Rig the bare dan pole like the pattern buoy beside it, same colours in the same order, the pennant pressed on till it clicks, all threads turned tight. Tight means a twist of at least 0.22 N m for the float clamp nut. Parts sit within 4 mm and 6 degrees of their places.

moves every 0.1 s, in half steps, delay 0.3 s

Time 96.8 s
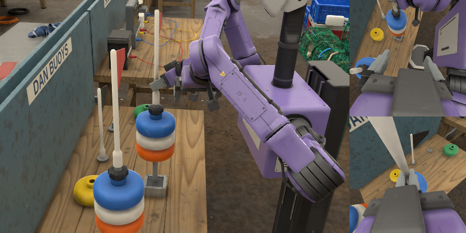C529 R488646566432559544554500584013e548584618 L519621499494578562600500509094e577623419

R504496497500500498540
R504496497500500498540
R504498499500502498540
R504502499498500498540
R507502495497498496540
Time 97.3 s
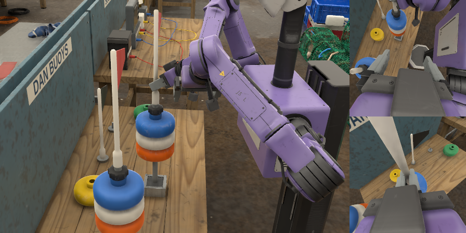C529 R488645566432559544554500584045e548584618 L519621499494578562600500509094e577623419

R517498484495494493500
R538498466493488485500
R555498446488482480500e499502504
R564504422487478474500e490504492
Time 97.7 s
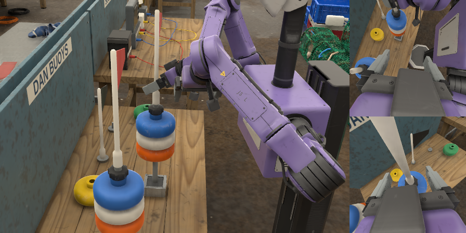C529 R489645565433560543553500585094e548584618 L519621499494578562600500509094e577623419

R561508408487476474500e481506477
R551512406489478476500e478506462
R538512415492482479500e478506460
R526510438495488485500e483506467
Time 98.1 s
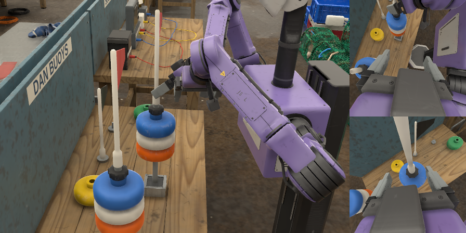C529 R498645555437571531544500590094e548584617 L520621499494578562600500509094e577623419

R517508460496492491500e487504476
R506504480e494502489
Re497502496
hold
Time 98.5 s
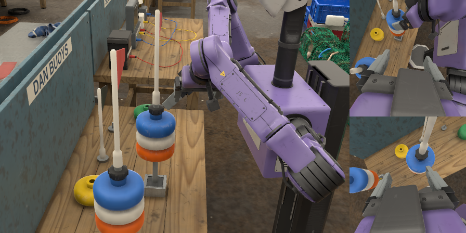C529 R504647541443579522535499594094e545585611 L520621499494578562600500509094e577623419

hold
hold
hold
hold
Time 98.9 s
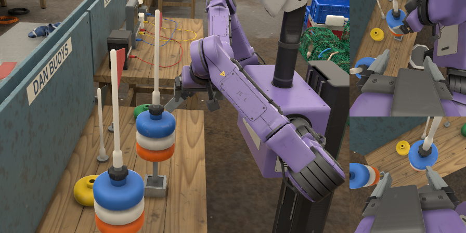C529 R505647540443580520534500594094e544586610 L520621499494578562600500509094e577623419

hold
hold
hold
hold
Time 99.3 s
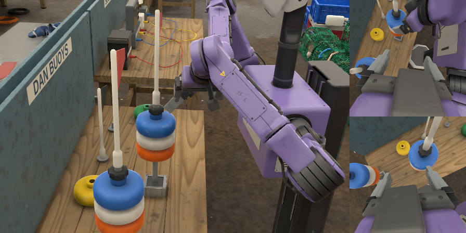C529 R505647540443580520534500594094e544586610 L520621499494578562600500509094e577623419

hold
hold
hold
hold
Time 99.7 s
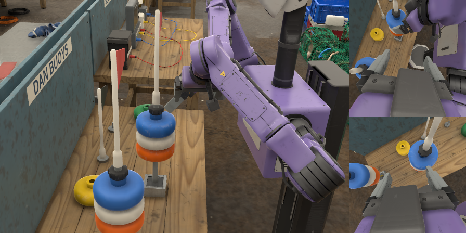C529 R505647540443580520534500594094e544586610 L520621499494578562600500509094e577623419

done
